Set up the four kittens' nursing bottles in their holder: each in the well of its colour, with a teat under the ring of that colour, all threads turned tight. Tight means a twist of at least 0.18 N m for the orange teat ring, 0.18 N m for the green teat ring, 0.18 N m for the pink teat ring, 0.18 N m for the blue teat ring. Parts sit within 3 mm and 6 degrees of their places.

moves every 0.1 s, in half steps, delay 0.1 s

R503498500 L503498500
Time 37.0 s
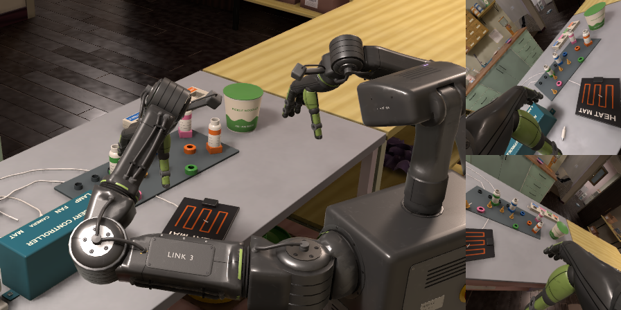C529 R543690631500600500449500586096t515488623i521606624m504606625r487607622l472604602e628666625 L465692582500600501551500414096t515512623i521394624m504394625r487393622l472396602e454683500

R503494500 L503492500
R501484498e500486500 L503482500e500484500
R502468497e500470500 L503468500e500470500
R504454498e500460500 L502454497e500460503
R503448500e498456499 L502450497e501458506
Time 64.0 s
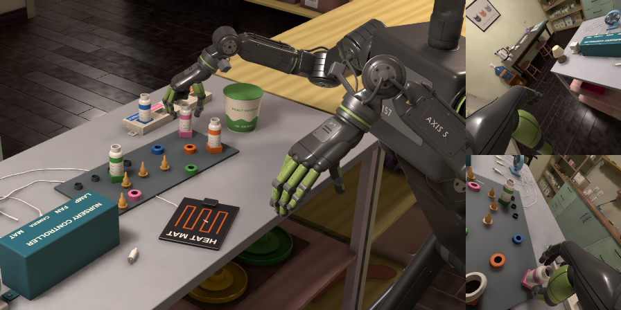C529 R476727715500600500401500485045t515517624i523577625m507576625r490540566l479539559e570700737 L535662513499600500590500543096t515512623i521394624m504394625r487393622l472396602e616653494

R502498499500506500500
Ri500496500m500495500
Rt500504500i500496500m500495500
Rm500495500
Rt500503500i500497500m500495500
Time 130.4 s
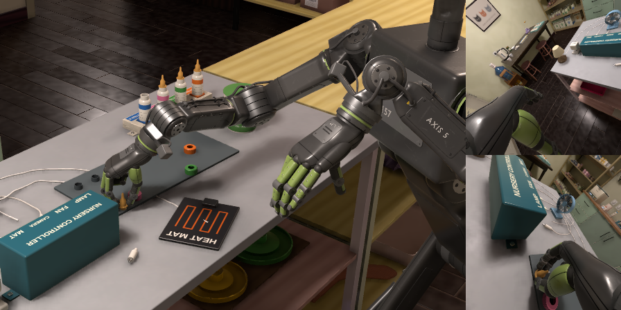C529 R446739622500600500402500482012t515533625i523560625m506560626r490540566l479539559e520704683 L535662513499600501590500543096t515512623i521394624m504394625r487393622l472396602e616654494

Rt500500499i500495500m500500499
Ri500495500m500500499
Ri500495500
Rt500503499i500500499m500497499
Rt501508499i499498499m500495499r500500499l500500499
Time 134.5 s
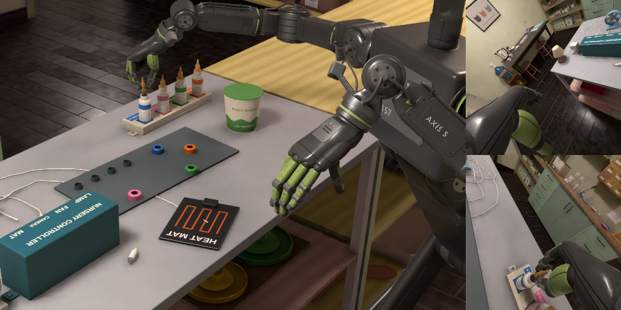C529 R447713728500600500400500506006t515535624i524555625m507559626r490543556l478542551e546671740 L535662514499600500590500543096t515512623i521394624m504394625r487393622l472396602e616653494

hold
hold
R505498498498500501500
R508502499497500503500
R511506500497500503500
R508508499e508506503
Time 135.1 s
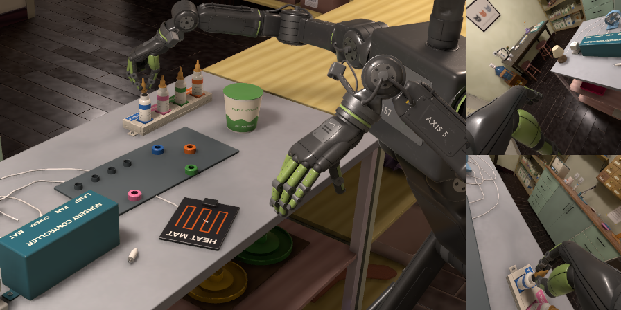C529 R448714728498600498400498506006t515535624i524555625m507559626r490543556l478542551e547674740 L535662514499600500590500543096t515512623i521394624m504394625r487393622l472396602e616653494

R504508498
R502506499
R502506499
R504510498
R504510498
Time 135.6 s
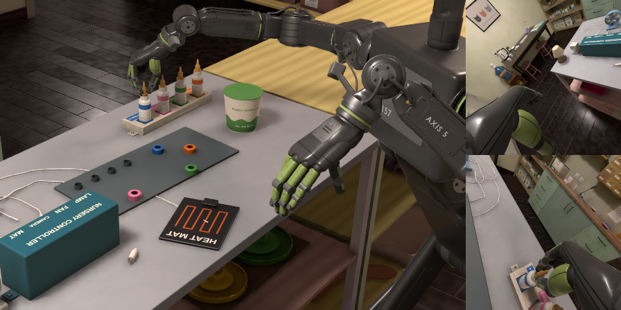C529 R447717728498600498400498506006t515535624i524555625m507559626r490543556l478542551e547674741 L535662514499600500590500543096t515512623i521394624m504394625r487393622l472396602e616654494

R504508498
R504510500t501508498m499493497
R503496501500500500500t501510497
Rm499493497
R502498499i499497499m500492496
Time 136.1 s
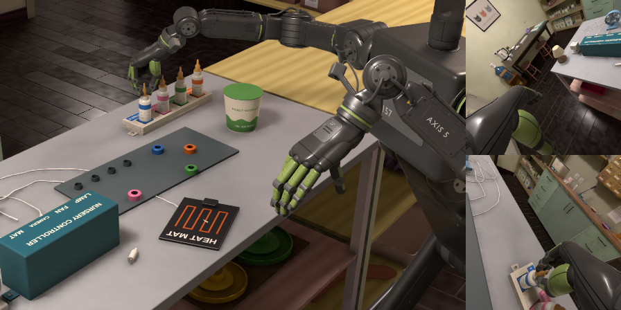C529 R447717728498600498400498506005t515536624i524555625m506558625r490543556l478542551e547674741 L534662514500600500590500543096t515512623i521394624m504394625r487393622l472396602e616654494

hold
hold
hold
Rt500507498i500498499m499493497
Rt500503499i500499499m500496498
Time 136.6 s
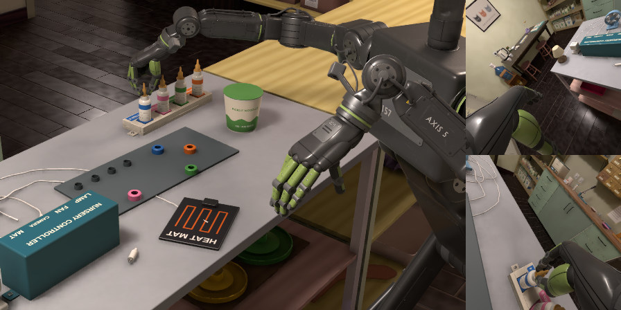C529 R447717728498600498400498506005t515536624i523555625m506558625r490543556l478542551e548674741 L535662514499600500590500543096t515512623i521394624m504394625r487393622l472396602e616654494

R504496500t501500500i499500500m501500500
R504494500t500498500i500502500m500502500
Rt500496500i500504500m500505500
Rt500489500i501514500m500511500r500499502l500499501
R502494499t500483500i500520500m500516500r500499504l501497503
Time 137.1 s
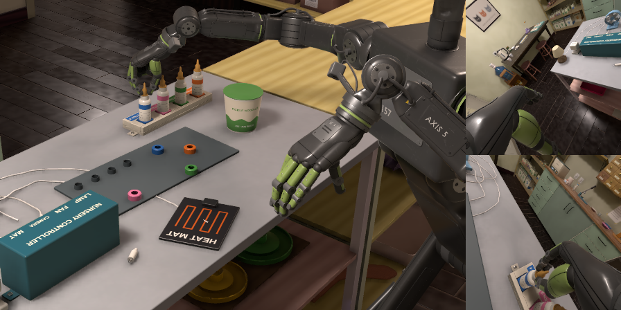C529 R448717728498600498400498506021t515528624i524564625m507566626r490542557l478541552e548674741 L535662514499600500590500543096t515512623i521394624m504394625r487393622l472396602e616654494

R502484499t500487500i500516500l500499503
R502468499503500497500r500497504l501499506
R504452489505498496500r500498504
R509440476501494497500
R518464457500492500500r500500502l500500502
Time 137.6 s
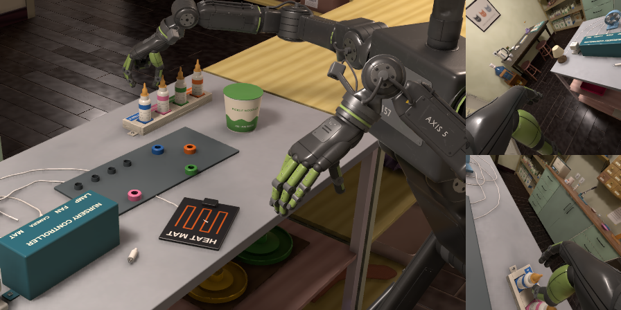C529 R448708725500600500400500504043t515518624i524576625m507576625r490539563l479540558e546669741 L535662514499600500590500543096t515512623i521394624m504394625r487393622l472396602e616654494

R525512437500492500500r500500502
R530550424500492500500
R528558420500492500500r500501501
R528560420500492500500r500501501
R528560420500492500500e498518495
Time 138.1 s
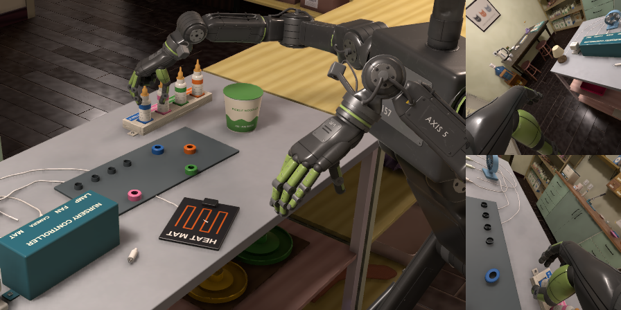C529 R455721704500600500400500496043t515518624i524576625m507576625r490540566l478540559e547676740 L535662514499600500590500543096t515512623i521394624m504394625r487393622l472396602e616654494

R527556427500492500500
R523548438500490500500
R518540453498492501500
R512532473498494501500
R506518489
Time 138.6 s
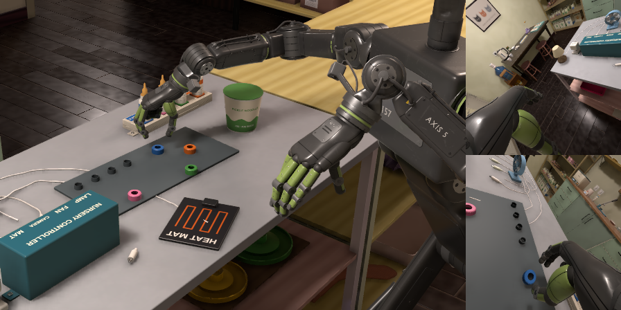C529 R460733691500600500401500489043t515518624i524576625m507576625r490540566l478540559e547683738 L535662513499600500590500543096t515512623i521394624m504394625r487393622l472396602e616654494

R503506497
hold
hold
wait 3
R501498502
hold
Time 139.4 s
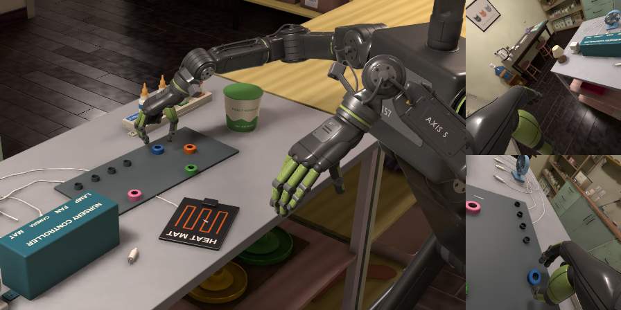C529 R459733691500600500401500489043t515518624i524576625m507576625r490540566l478540559e547683737 L535662513499600500590500543096t515512623i521394624m504394625r487393622l472396602e616654494

R503496501
hold
hold
R502508499m500499499
R502520499t501505500i500498500m500497499r500500499
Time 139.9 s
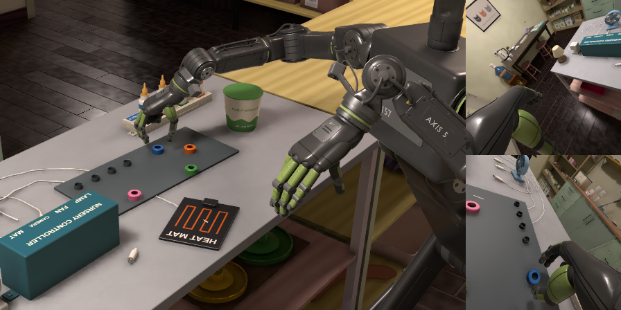C529 R459734691500600500401500489043t515518624i524576625m507576625r490540566l478540559e547684737 L535662513499600500590500543096t515512623i521394624m504394625r487393622l472396602e616654494

R503528497t500500501i500501500m499500500r500500501
R501530497t500504500i500498500m500498500r500500499
R502524499t500499500i500499500m500500501r500500501
R503514501i500499500
hold
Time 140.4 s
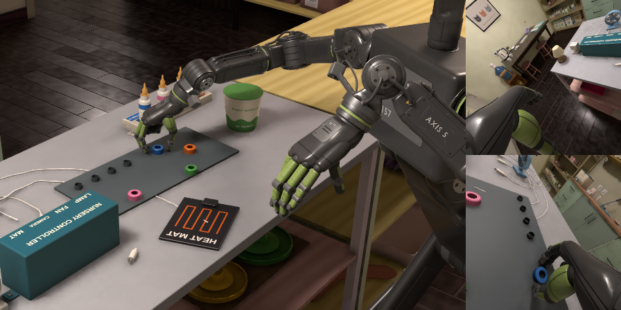C529 R459740690500600500401500489039t515520624i524574625m506574625r490540566l478540559e547688736 L535662513499600500590500543096t515512623i521394624m504394625r487393622l472396602e616654494

hold
Rt500498500
hold
hold
Rt500498501m500501500
R504506500
hold
R504506500t500497501
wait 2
R504506500t500497500
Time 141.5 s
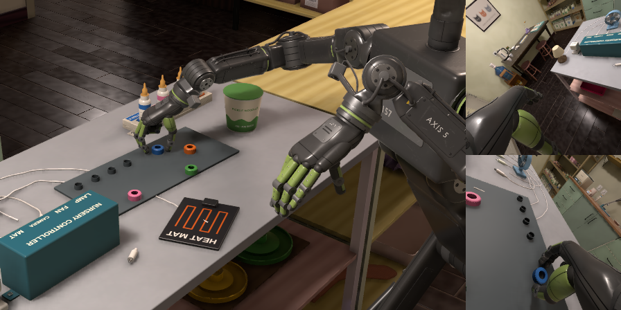C529 R459740690500600500401500488040t514519624i524574625m506575625r490540566l478540559e547688736 L535662513499600500590500543096t515512623i521394624m504394625r487393622l472396602e616654494

R504504500
hold
hold
R504504500t500497500
hold
Rt501496500
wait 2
R504504500500498500500t501503500i500496500m500495500
R504504500500494500500
Rt500504500i500496500m500495500
Ri500496500m500495500
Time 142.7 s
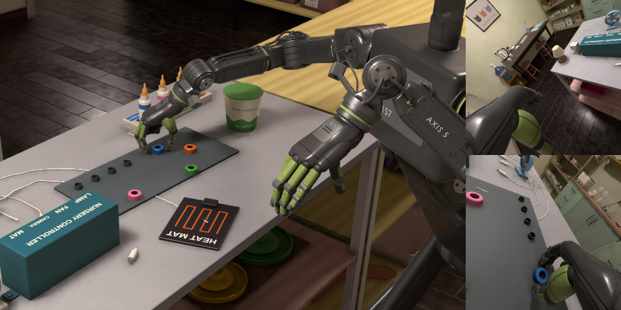C529 R459740690500600500401500486034t515520624i524570625m506570625r490540566l478540559e547687736 L535662513499600500590500543096t515512623i521394624m504394625r487393622l472396602e616654494

Rt500504500i500496500m500495500
Rt500499500i500496500m500495500
Ri500496500m500495500
Ri500496500m500494500
Ri500496500
Ri500496500m500494499
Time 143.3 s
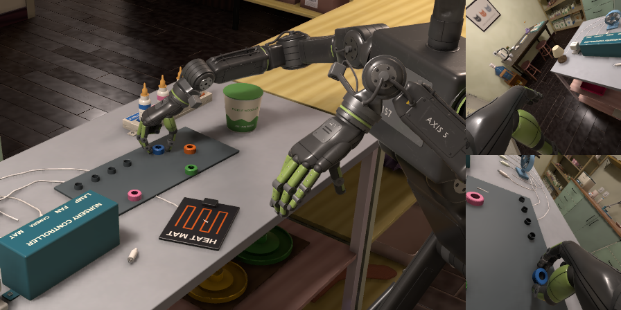C529 R459740690499600500401499486029t515519624i524563625m507564626r490540566l478540559e547688736 L535662513499600501590500543096t515512623i521394624m504394625r487393622l472396602e616654494

Ri500496500m500494499
R505502502i500496500m500494499
R504488500501502497500i500496500m500500499
R504468500t500505500i500499500m500498499
R500442500500490500500t501513498i499498499m499496498r500500498l501500499
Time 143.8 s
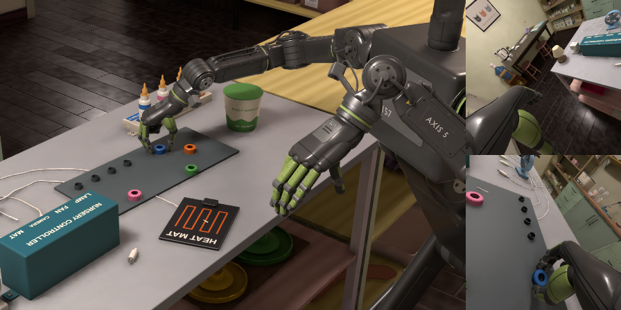C529 R459738690501600500401501487026t515518624i524559626m507561625r490540566l478540559e547686736 L535662514499600500590500543096t515512623i521394624m504394625r487393622l472396602e616654494

R500428504501474502500t502519497i499495498m499492498r500500497l501500497
R499426518500466500500t501519496i499492497m499491496
R495428533500466500500t501518496i499490497m500489496r500500497
R488436547498466501500i498490497r500500497l500500498
R484446557500464500500t501518496l500500498
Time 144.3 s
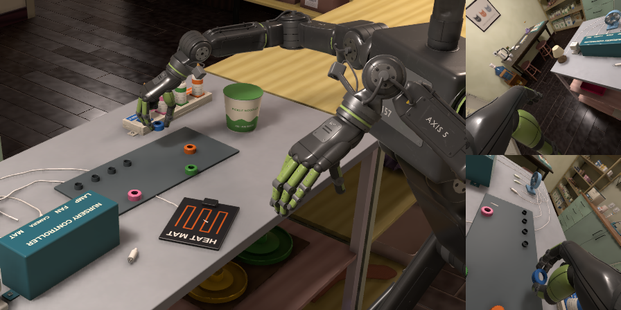C529 R458721695500600500407500462023t515522624i524559625m506560626r490540563l479540556e547672741 L535662514499600500590500543096t515512623i521394624m504394625r487393622l472396602e616654494

R483450565500464500500r500500497l500500498
R483448565500464500500r500500497l500501498
R484452562500466500500
R486454558501468502500r500501497l500501498
R489460553501470502500
